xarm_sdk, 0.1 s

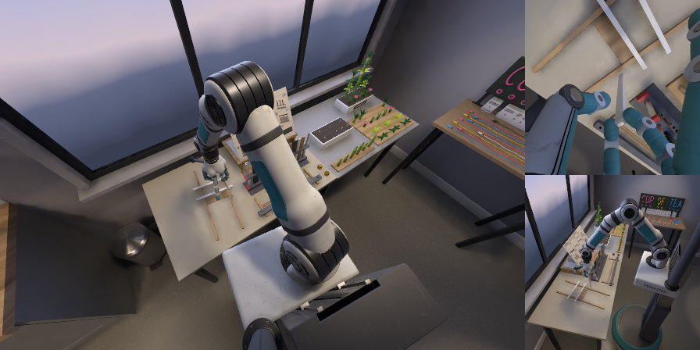R 548 146 234, 0 0 -100, 1 -100 0, 23, tips 0 -17 146, 105 -34 136, 13 16 146, -13 16 146, -104 -34 137. Base. Camera 8 159 1015, 50 -23 -83, -41 -91 0
arm.set_servo_cartesian([547.8, 146.4, 233.6, -179.8, -0.1, 0.6])
arm.set_gripper_position(122)
arm.move_thumb(0.0, -17.3, 145.7)
arm.move_index(104.6, -34.2, 135.7)
arm.move_middle(12.7, 16.0, 146.1)
arm.move_ring(-12.9, 15.5, 146.1)
arm.move_little(-104.2, -33.5, 136.8)
base.move(0.0, 0.0, 0.0)

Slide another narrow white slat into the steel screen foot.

arm.set_servo_cartesian([547.6, 133.7, 251.4, -180.1, 0.0, 0.6])
arm.set_gripper_position(111)
arm.move_thumb(0.0, -17.7, 145.4)
arm.move_index(104.7, -34.3, 135.6)
arm.move_middle(11.1, 15.8, 145.8)
arm.move_ring(-11.1, 14.8, 145.4)
arm.move_little(-108.5, -34.9, 132.7)
base.move(0.2, 0.1, 0.0)
